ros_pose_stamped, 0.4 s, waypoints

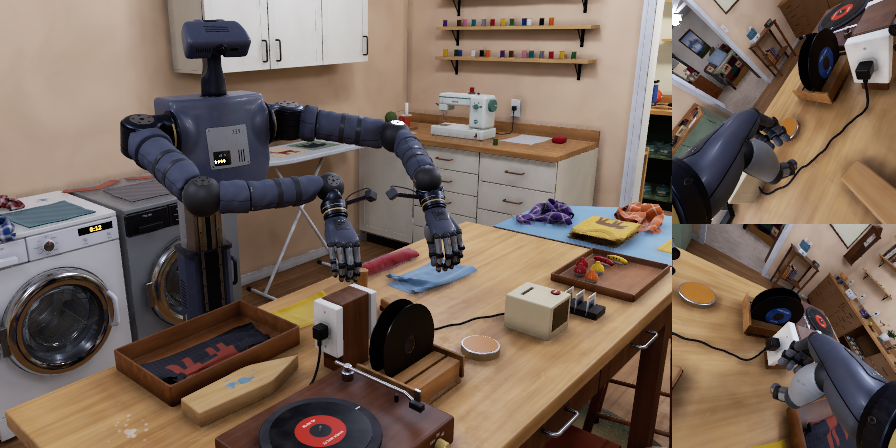R 592 66 164, 8 -3 -100, 93 -35 9, 30, tips 15 24 124, 21 69 125, 4 70 125, -13 70 122, -27 72 109. L 676 274 164, 9 -3 -100, -92 39 -9, 30, tips 15 -24 124, 21 -69 125, 4 -70 125, -12 -69 122, -28 -72 109. Base. Camera 1724 -781 734, -78 55 -30, 59 81 -2
right_pose: {position: {x: 0.5920, y: 0.0661, z: 0.1636}, orientation: {x: 0.822, y: 0.568, z: 0.025, w: 0.038}}
right_gripper: {position: 0.0303}
right_thumb: {thumb_x: 0.0153, thumb_y: 0.0243, thumb_z: 0.1241}
right_index: {index_x: 0.0211, index_y: 0.0695, index_z: 0.1253}
right_middle: {middle_x: 0.0039, middle_y: 0.0697, middle_z: 0.1250}
right_ring: {ring_x: -0.0127, ring_y: 0.0696, ring_z: 0.1216}
right_little: {little_x: -0.0274, little_y: 0.0717, little_z: 0.1094}
left_pose: {position: {x: 0.6756, y: 0.2739, z: 0.1640}, orientation: {x: -0.553, y: 0.832, z: -0.037, w: 0.027}}
left_gripper: {position: 0.0301}
left_thumb: {thumb_x: 0.0148, thumb_y: -0.0243, thumb_z: 0.1244}
left_index: {index_x: 0.0211, index_y: -0.0693, index_z: 0.1253}
left_middle: {middle_x: 0.0041, middle_y: -0.0695, middle_z: 0.1250}
left_ring: {ring_x: -0.0123, ring_y: -0.0695, ring_z: 0.1215}
left_little: {little_x: -0.0278, little_y: -0.0720, little_z: 0.1093}
base: {forward: 0.0000, left: 0.0000, turn_left: 0.000}

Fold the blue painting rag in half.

right_pose: {position: {x: 0.5992, y: 0.0910, z: 0.1624}, orientation: {x: 0.832, y: 0.552, z: 0.030, w: 0.043}}
right_gripper: {position: 0.0306}
right_thumb: {thumb_x: 0.0152, thumb_y: 0.0244, thumb_z: 0.1241}
right_index: {index_x: 0.0210, index_y: 0.0695, index_z: 0.1253}
right_middle: {middle_x: 0.0039, middle_y: 0.0702, middle_z: 0.1250}
right_ring: {ring_x: -0.0125, ring_y: 0.0699, ring_z: 0.1214}
right_little: {little_x: -0.0270, little_y: 0.0717, little_z: 0.1097}
left_pose: {position: {x: 0.6872, y: 0.2976, z: 0.1625}, orientation: {x: -0.541, y: 0.840, z: -0.042, w: 0.030}}
left_gripper: {position: 0.0302}
left_thumb: {thumb_x: 0.0148, thumb_y: -0.0241, thumb_z: 0.1244}
left_index: {index_x: 0.0212, index_y: -0.0699, index_z: 0.1252}
left_middle: {middle_x: 0.0041, middle_y: -0.0698, middle_z: 0.1250}
left_ring: {ring_x: -0.0122, ring_y: -0.0695, ring_z: 0.1215}
left_little: {little_x: -0.0276, little_y: -0.0720, little_z: 0.1093}
